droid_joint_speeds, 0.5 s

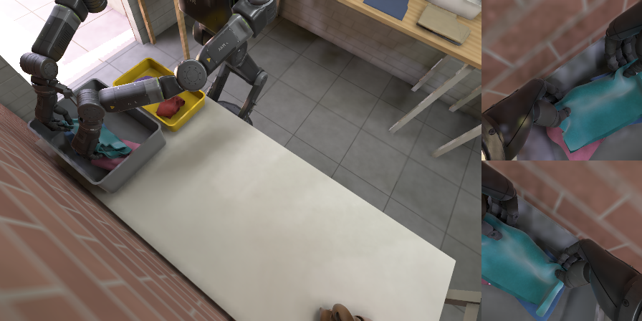R joints 84 11 -105 34 97 -47 20, 684 -122 111, -17 10 -98, 98 12 -16, 5, tips 16 40 123, 23 59 125, 3 59 125, -12 56 122, -28 54 109. L joints 69 -2 -49 34 36 -65 33, 673 30 112, -16 -12 -98, -99 -1 16, 5, tips 22 -40 123, 22 -60 125, 4 -59 124, -12 -58 120, -27 -57 109. Torso joints 351. Base. Camera 673 650 892, -36 -23 -90, -65 76 7

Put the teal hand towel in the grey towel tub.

[-0.12, -0.06, 0.02, -0.15, -0.02, 0.21, -0.08, 1.00, 0.000, 0.000, 0.000, 0.000, 0.000, 0.000, 0.000, 0.000, 0.000, 0.000, 0.000, 0.000, 0.000, 0.000, 0.000, 0.02, -0.01, -0.32, -0.16, 0.18, 0.33, 0.06, 1.00, 0.000, 0.000, 0.000, 0.000, 0.000, 0.000, 0.000, 0.000, 0.000, 0.000, 0.000, 0.000, 0.000, 0.000, 0.000, 0.000, 0.000, 0.000, 0.000]
